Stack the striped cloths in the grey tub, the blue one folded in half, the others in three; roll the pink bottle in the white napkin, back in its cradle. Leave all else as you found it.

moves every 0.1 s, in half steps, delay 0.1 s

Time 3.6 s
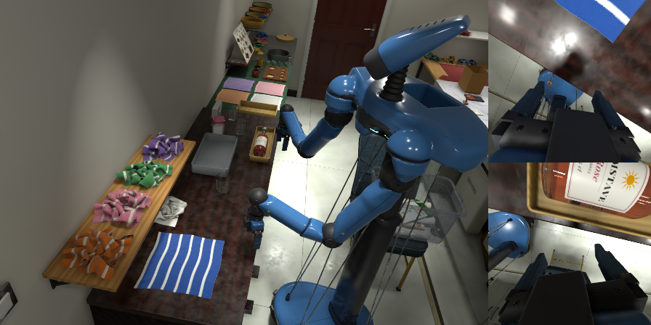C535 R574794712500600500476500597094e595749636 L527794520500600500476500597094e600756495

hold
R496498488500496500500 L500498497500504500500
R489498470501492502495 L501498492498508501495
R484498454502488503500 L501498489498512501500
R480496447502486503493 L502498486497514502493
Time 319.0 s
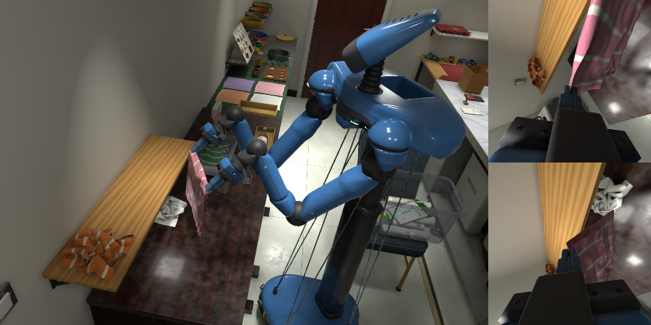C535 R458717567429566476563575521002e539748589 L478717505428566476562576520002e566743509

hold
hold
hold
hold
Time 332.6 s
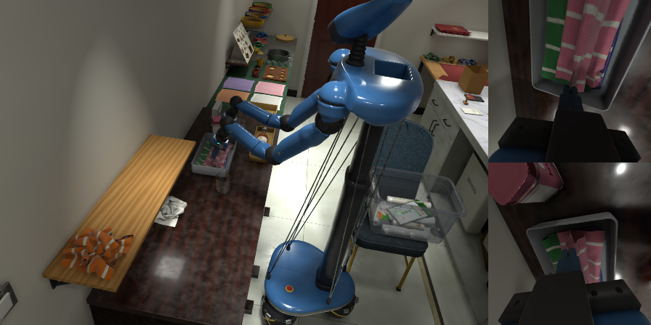C535 R484789729470595504594530484002e575745696 L474789665471595505594530484002e551743610

R455450508501500507500 L455452508501498507500
R452454507501498507500 L455454508501498507500
R454464506502498506500 L457462507502500506500
R457474507501500504500 L459474507
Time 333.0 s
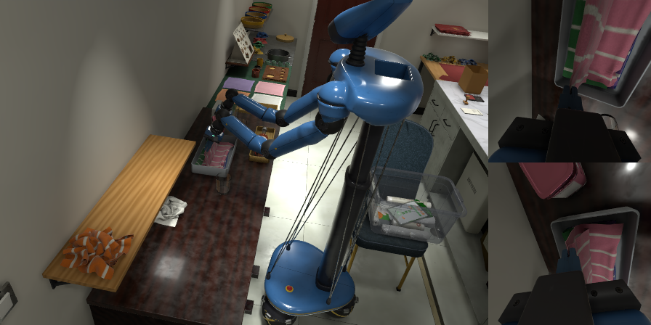C535 R474778731465594505592535485002e567739699 L464778667465593505592535485002e545737613

R459488507501500502500 L462488507500498500500
R461498508500498497500 L464498506500498497500
R468504508499498496500 L469504507500500497500
R478504505 L478506505500500497500
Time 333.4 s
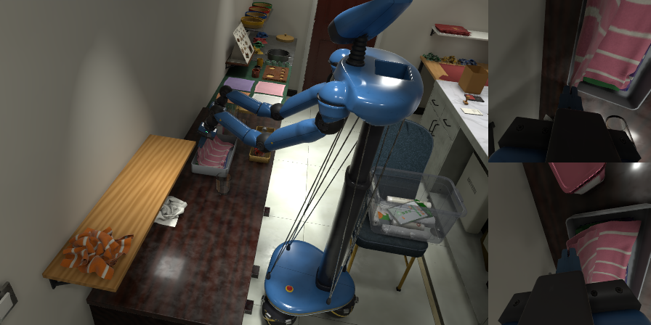C535 R464775732465594505593535486002e558728701 L454775668465594505593535486002e537727617

R493504501499500498500 L496506501
R507502499 L509502498
R519502498 L520502497
R525502496 L525500496
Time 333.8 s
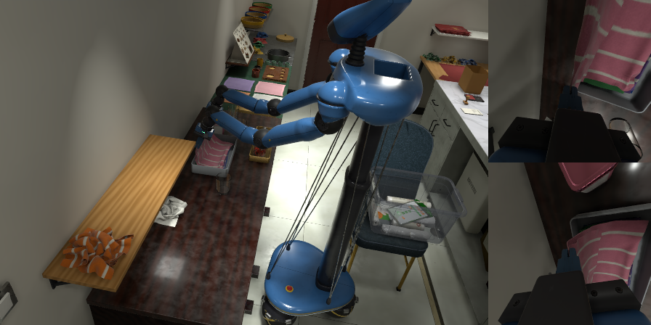C535 R463777733467594504593534486002e558728701 L454777668466594505593534486002e537728616

R526504494 L526504494499500498500
R526506494 L526506494
R526512494 L526512494
R527516496502500499500 L526518494
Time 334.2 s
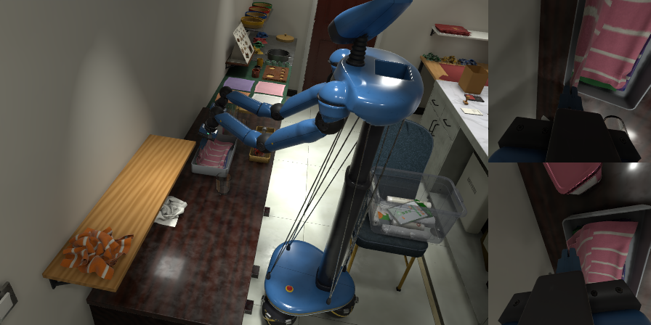C535 R468777732466594504593534486002e561733700 L459777668467594505593534486002e540732615

R532524495500500497500 L529524495499500498500
R533530494499500496500 L532528495499500496500
R533534494499502496500 L532534495499500496500
R533536494499502496500 L533538494499500496500
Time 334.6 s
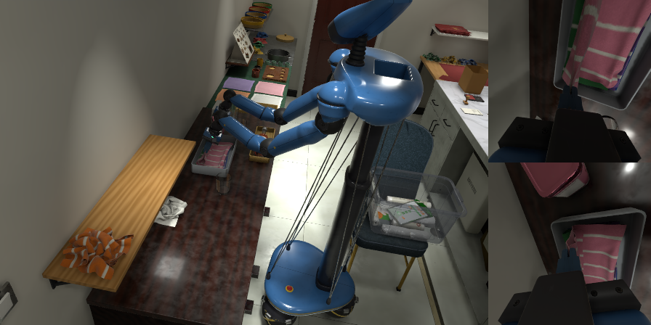C535 R475783731468595504594532486002e568740698 L466783666468595505594532486002e546738613

R533536494499500496500 L531534493499500496500
R531532493499500496500 L529532495499502496500
R529530495499500496500 L529530495501502494500
R529528495501500494500 L529528495501500494500
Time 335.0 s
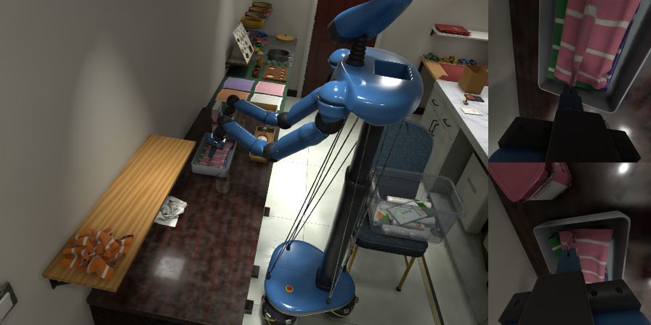C535 R482790730471596504594529485002e572743697 L472790666471596504594529485002e549741611

R529526495501502494500 L527528496499500496500
R529528495498502494500 L527528496498500494500
R529528495498500494500 L527526496498500494500
R527526496499500496500 L526526494501500494500
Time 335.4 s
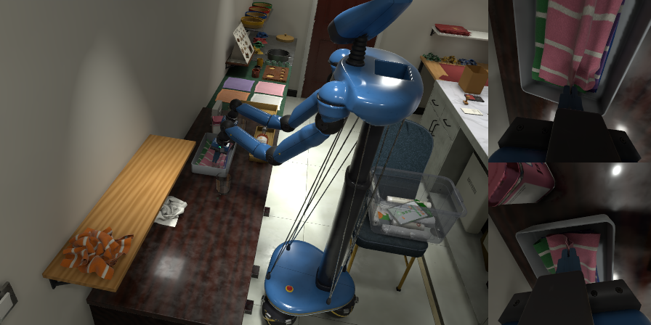C535 R488797729475597504595525484002e576747696 L478797665475597504595526485002e552744609

R525522496499500496500 L523524494501502494500
R522520495499500496500 L520520497499502496500
R517516496499500496500 L517518496499500496500
R514514499499500496500 L513512497
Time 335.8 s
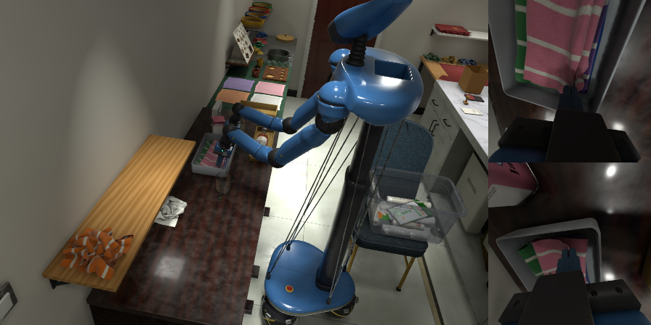C535 R494802727478598503596522484002e580750694 L484803664479598503596522484002e555747608

R509508498 L507506499
hold
hold
hold
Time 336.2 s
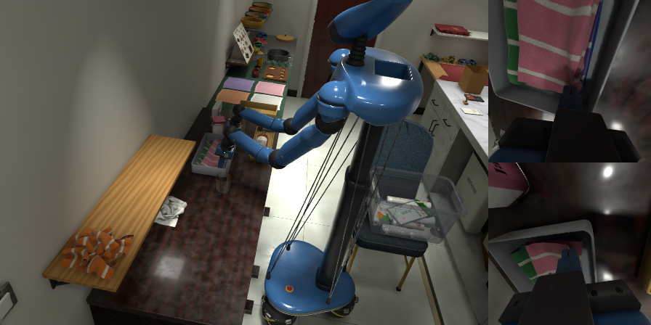C535 R495804727480598503597520484002e581750694 L485804663479598503597521484002e556747607

R500500500501500502522 L502500499500500500522
R500500500503502500500
R500500500
R500500500500500500500
R501500502
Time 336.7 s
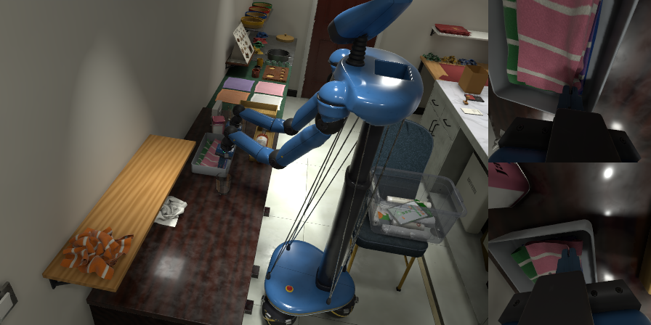C535 R495804727480598504596521484002e581750694 L485804663479598503597521484011e556747607

R501498502
hold
R502496499 L502498499
R504494499 L504494499
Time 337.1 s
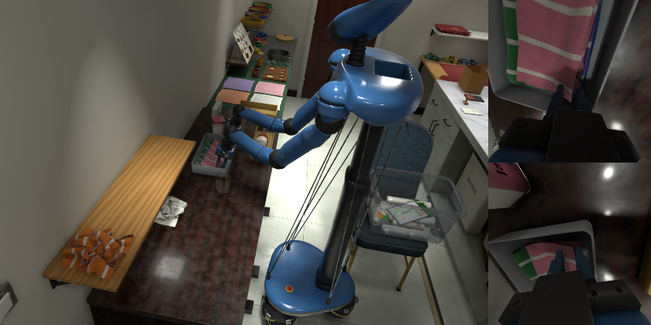C535 R495804727479598504596521484024e581750694 L485804663480598503597521484024e556747607

R506492498501500502500 L506490498
R509486498 L509486498500500503500
R509480498500500503500 L507480499
R504470499501500507500 L504470499501500504500
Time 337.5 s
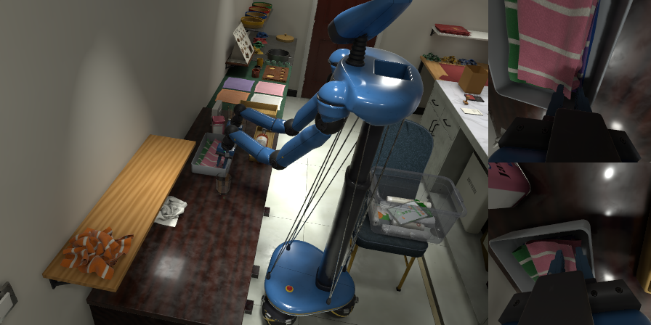C535 R496802727479598504596522484024e582751693 L486802663479598503596522484024e557748607

R500460500502500509500 L500460500502500509500
R496452501502500512500 L497452500502500512500
R496444501502500512500 L494444499502500512500
R494438499502500512500 L493438501503500513500
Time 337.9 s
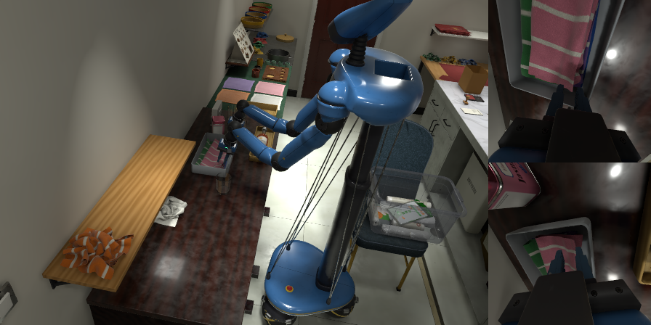C535 R497794727472596505595528484024e585752693 L486794663473596504595527484024e559750606

R489432499503500513500 L488434502502500516500
R486428498502502516500 L484428500502502516500
R483424498502502516500 L482422499502502516500
R483424498502500516500 L479424499502500516500
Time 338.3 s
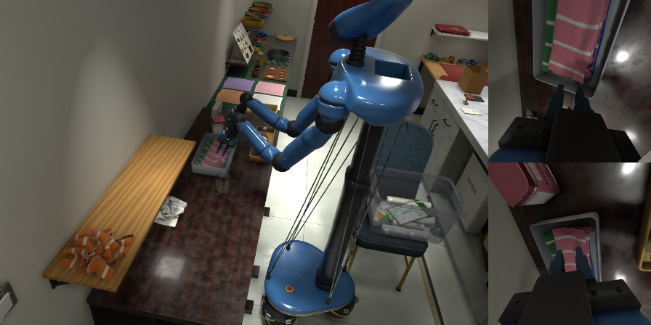C535 R494779727462592507591538484024e585753693 L484779663462592506591538484024e560750606

R483430498504500515500 L479430499501500514500
R487442500502502512500 L483442501502502512500
R489456499502502509500 L487456500502502509500
R493476501 L494476499
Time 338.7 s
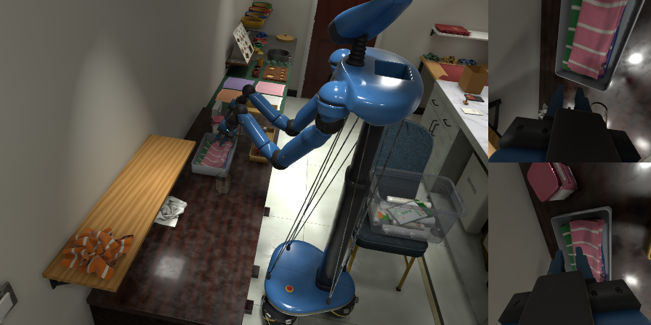C535 R491763727452587509586549484024e582751694 L479763663452587509586549484024e558748608

hold
L500500500
hold
hold
hold
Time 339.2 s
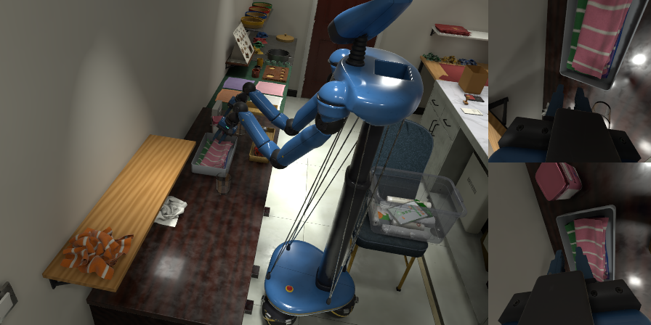C535 R490761727451587510585550484024e582751694 L479761663451587509585550484024e558748608

R498488494503494500503 L498488497503494500503
R496476488507488499505 L494476492507488499505
R494470487510486500500 L494470489512486498500
R493466485512484498507 L493466488512484498507
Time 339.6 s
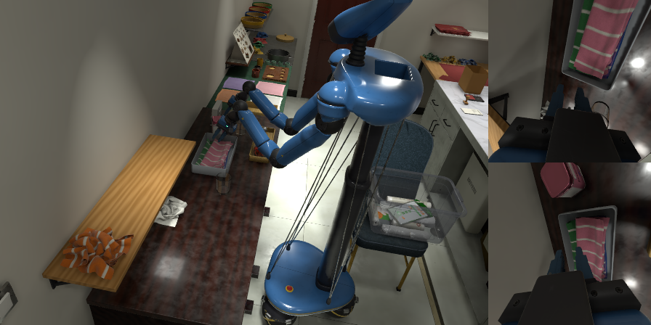C535 R489757725450586510586550493025e580750694 L478757662451587510586550493029e556747608

R492460481513480497500 L492462486513482497500
R492458481513480497503 L492458486514480499503
R492458481514480499500 L490458488514478499500
R491456479516478498500 L489456486516478498500
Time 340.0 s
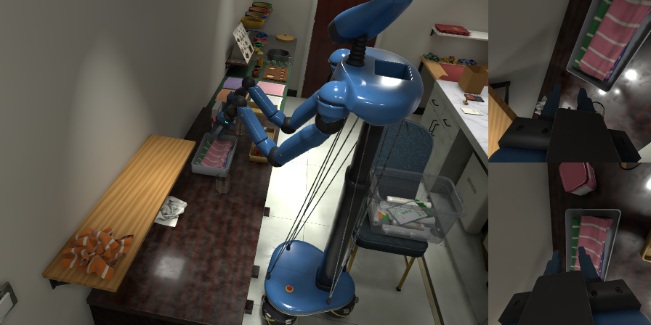C535 R488749721450586512587549508034e577748693 L476749659450586511587549509034e554745609

R490456478516476498500 L489456483516478498500
R490456478516476498505 L489456483516476498505
R490458475516476498500 L489458483516476498500
R490460475516476498503 L488460482516478498503
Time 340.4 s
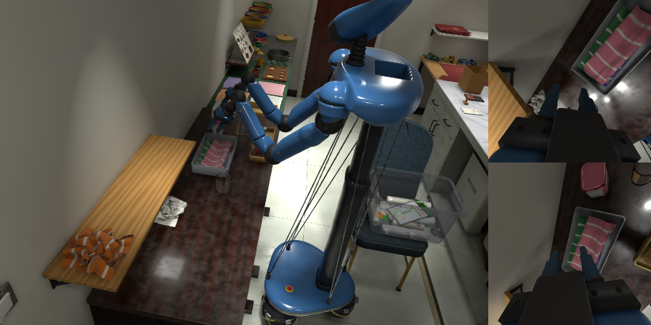C535 R485739716449585513583544533039e570744691 L473738655450585513584544533039e549742610

R489464473516478498500 L488464482516478498500
R489468473514478499500 L486466483514478499500
R486470470514478499500 L485470478514478499500
R487472467516478498500 L484472477517478499500
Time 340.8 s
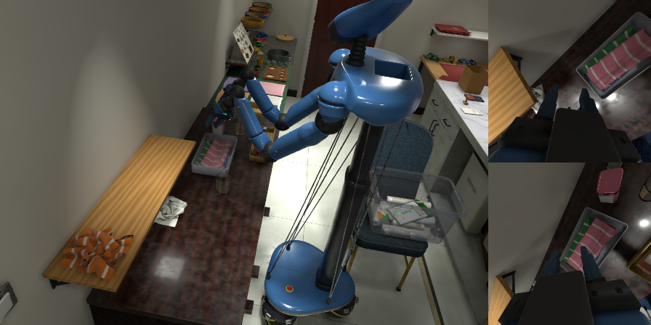C535 R483732710448584514578539549042e567741690 L471732652449585514578539549042e546740609

R484474461517476496500 L482474474517476499500
R481474457517476496500 L478476469517474496500
R478474451517474499500 L475476466517474496500
R477476449517474499500 L477474465519474498500
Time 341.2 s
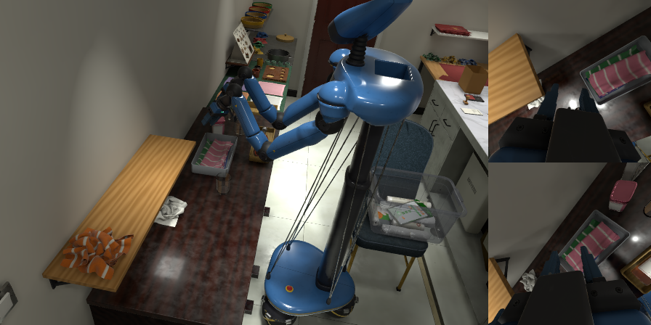C535 R479726702447584516568530567042e562738685 L466726645447583516567530568042e542738607

R477476449519474498500 L476474463519474498500
R477476449519474498500 L474476464519474498500
R479476448519476498500 L474478464517474499500
R479480448516476498500 L474480464516476498500
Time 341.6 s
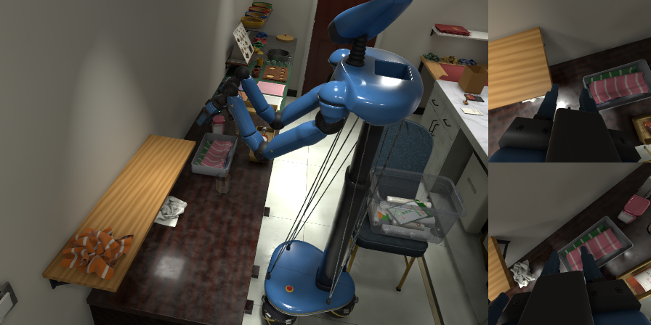C535 R474721690445582517553518583042e558734679 L460721637445582517552518583042e537736604

R478480451514476499500 L477480468516478498500
R481482457514478499500 L479482468514480499500
R483484460514482499500 L480484472513482500500
R484486464512484498500 L483486475512484498500
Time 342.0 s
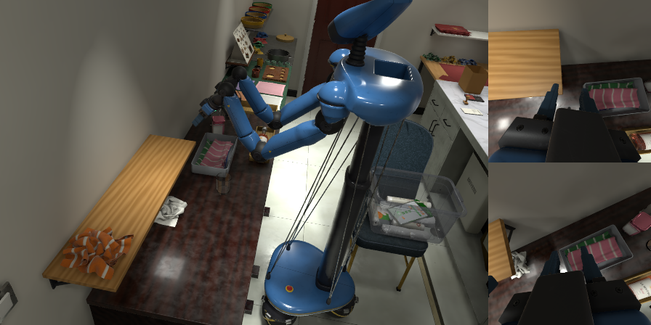C535 R469717680444581517538507592042e555731673 L455717630443581517538507592042e533734600

R488488472509486498500 L487488480509486498500
R491490479507490499500 L490490485507488499500
R496494488
R500498497500498500500 L499498498
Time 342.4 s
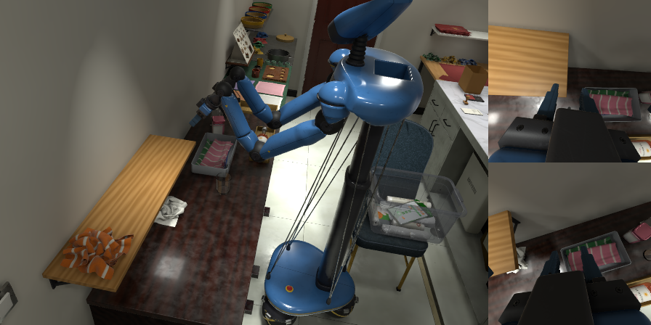C535 R467715674443580517529500596042e553728668 L452715626442580517529500596042e530732598

hold
hold
hold
hold
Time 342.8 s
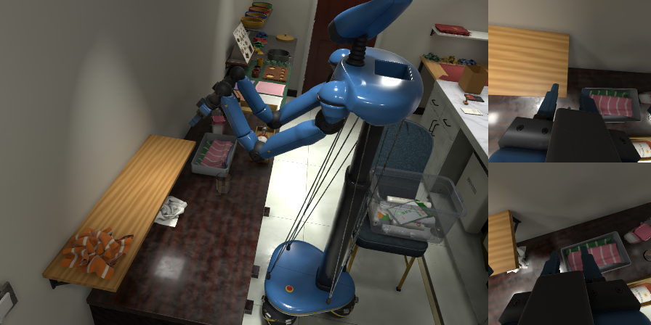C535 R467715674443580517529501596042e553728669 L452715626442580517529501596042e530732598

hold
B500504500
B499509501
B499514501
B499518502
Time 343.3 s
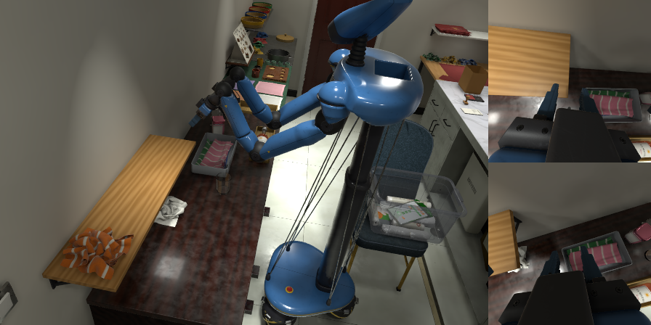C535 R467715672443580516529501596042e553728667 L452715624442580516529501596042e530732596

B499522502
B498526502
B498530503
B498534503
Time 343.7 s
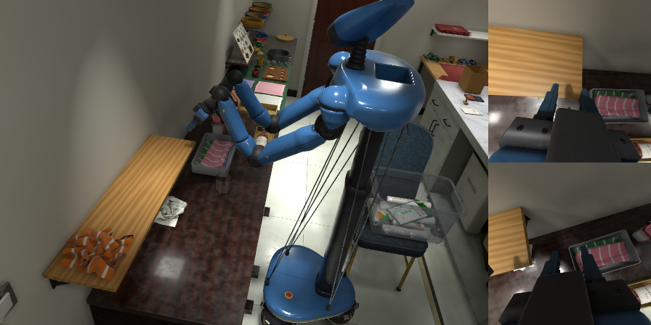C535 R463715658443580516528501596042e549728654 L449715610442580516528501596042e527732583

B497538503
B497541504
B497545505
B497548505
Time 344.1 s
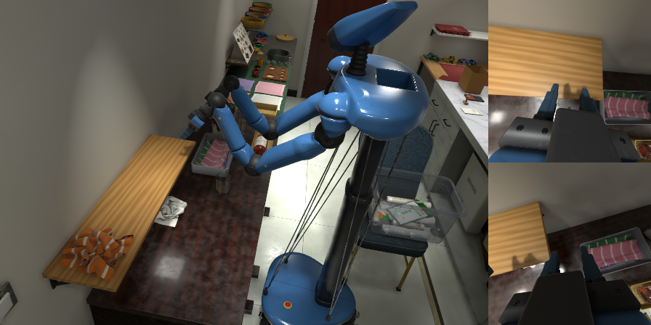C535 R460715642442580515527501596042e546728640 L446715593442580516527501596042e525732569

B496550504
B496553505
L502498499 B496555505
B496557505
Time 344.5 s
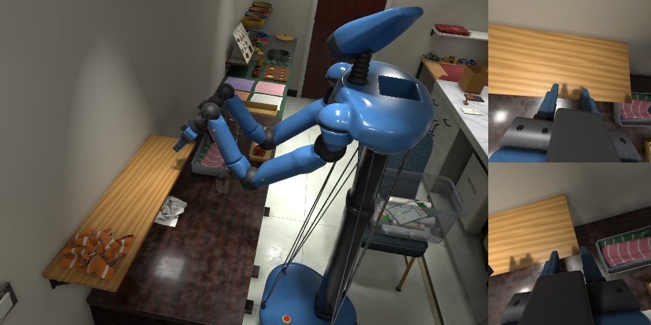C535 R454715616442580514525501597042e541728617 L441715568442580515525501597042e521732546

B496558505
B496559506
B496561506
B496561506
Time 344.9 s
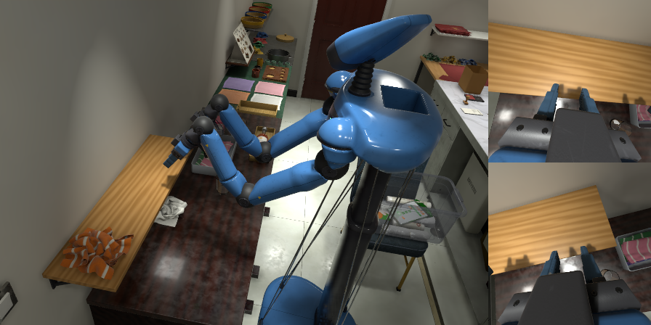C535 R448715584442580513523501597042e534728583 L436715535442580514524501597042e515732512

B496562506
B496562506
B496561505
B495560505
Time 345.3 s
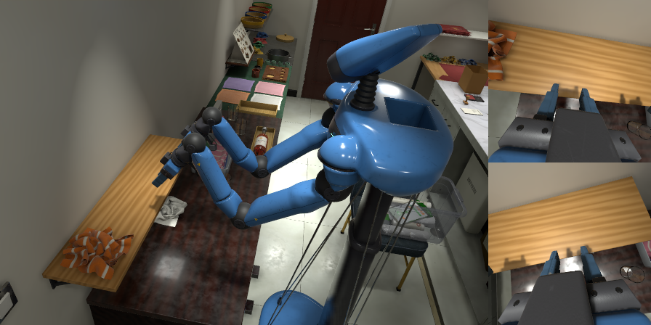C535 R443715557442580513522501598042e530728562 L432715508441580513522501598042e512732490

B495559506
B496558506
B497557505
B497554505
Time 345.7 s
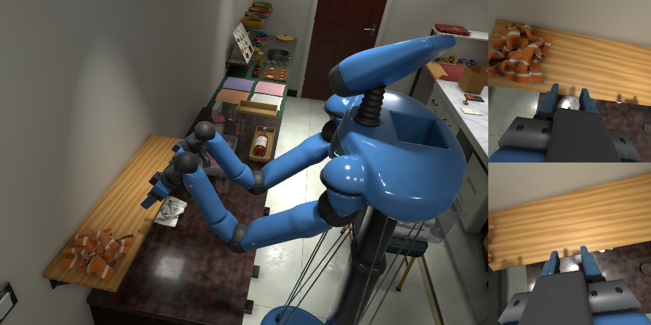C535 R439715529441580512520501598042e525728534 L428715479441580512520501598042e509732462

B496552505
B496550505
B497547504
B497543504
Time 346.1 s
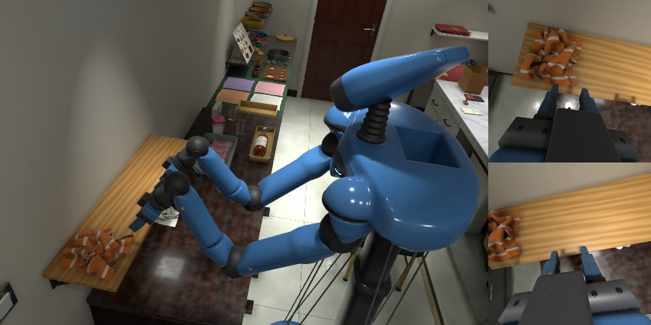C535 R435715503441580511519501598042e522728510 L425715454441580511519500598042e506732437

B497540504
B497537503
B498533503
B498529503
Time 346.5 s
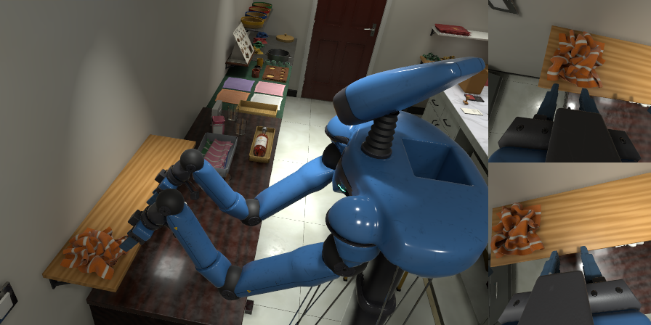C535 R433715484441580510518501598042e519728491 L424715435441580510518500598042e504732418

B499525503
B499521502
B499516501
B499512501
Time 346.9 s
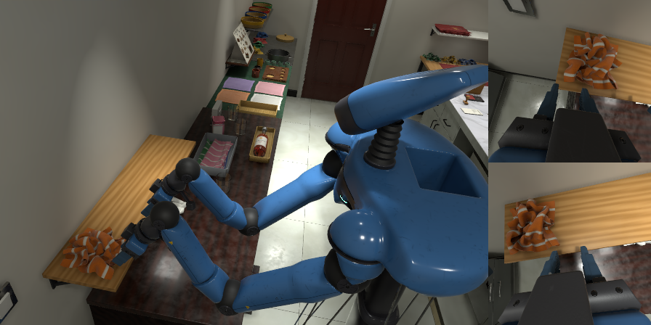C535 R431715471441580510517500599042e517728477 L422715422441580510517500599042e503732404

B499508501
hold
hold
hold
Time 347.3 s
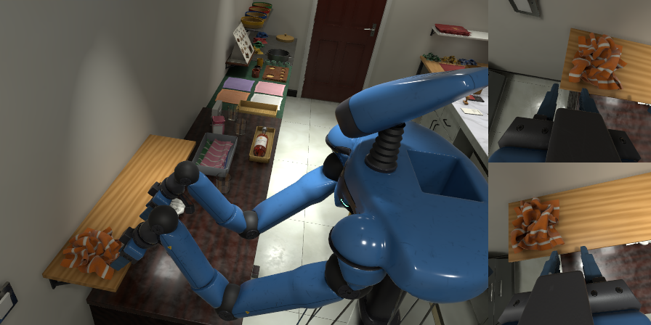C535 R431715469441580510517501599042e517728475 L422715420441580510517500599042e503732402

hold
hold
hold
hold
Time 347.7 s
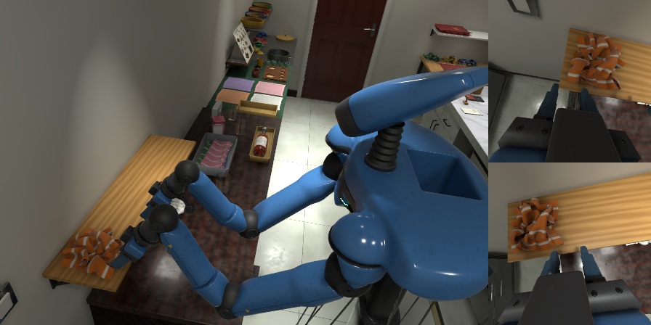C535 R431715470441580509517501599042e517728475 L422715420441580510517501599042e503732402

hold
hold
hold
R496504498500494497500 L498506504503504500497
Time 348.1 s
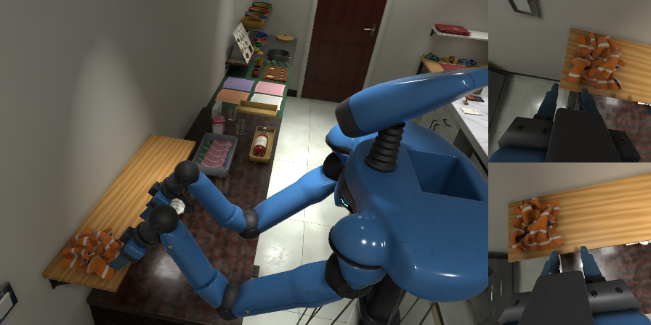C535 R431715469441580510517501599042e517728475 L422715420441580510517501599042e503732402

R489508493501486494500 L497512505506508501500
R484510490501480494500 L494518505506512501500
R481510489499476493500 L493520508508514501494
R480512488500474490500 L492520509510514500500
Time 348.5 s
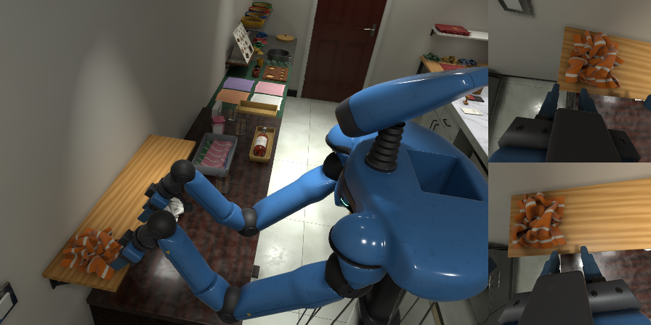C535 R428717468444583503505500600042e516727476 L421718421441579517524497597035e504733400

R480514488501472489497 L492522509510516500500
R480514488501472492500 L493524511508516501500
R478516489501474492500 L492524512510514503495
R477516487501476492500 L490524510508514501500
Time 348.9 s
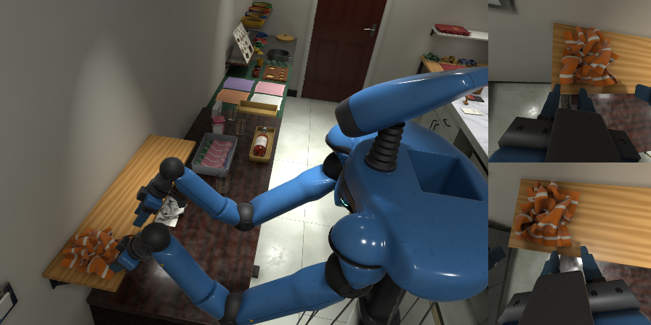C535 R424720465451587493484499599040e512722478 L419723424444577529535490593030e505736397

R478518489499480493500 L490526510507512499500
R480518491499486496500 L490524510506508501500
R481520492500490497500 L490522510504506502500
R483524495 L488522510
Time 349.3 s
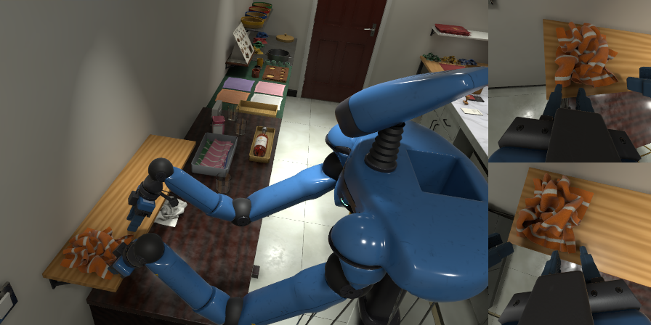C535 R418725463457589486470500596039e509717479 L416729426446575538542486589030e507738394

R483528495 L485522510500500500497
R485532497 L485520510
R488532497500500500497 L483518508
R489532499 L485516507
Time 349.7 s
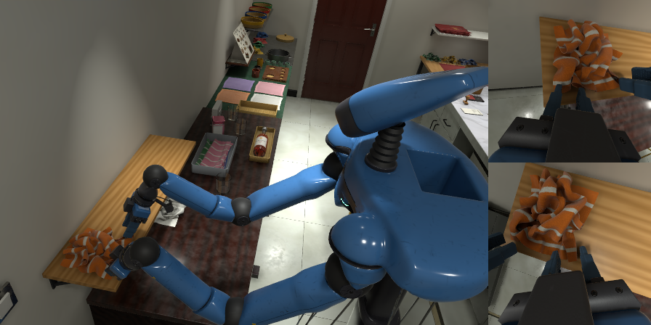C535 R415732462457589486470500595039e509718479 L413734428446575538543486589029e507738395

R490530500 L487512506
R493524501 L490510503
R496518501501500502496 L493508503
R498510501
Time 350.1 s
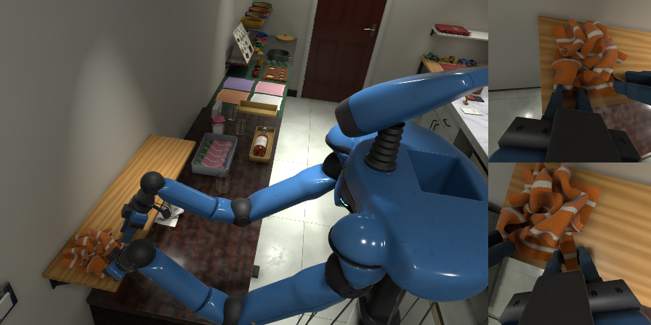C535 R413738462457589486470500595032e510719480 L410737429446575538543486589027e507738395

R501504502500500500500
L500498500
hold
hold
R500502500 L500502500
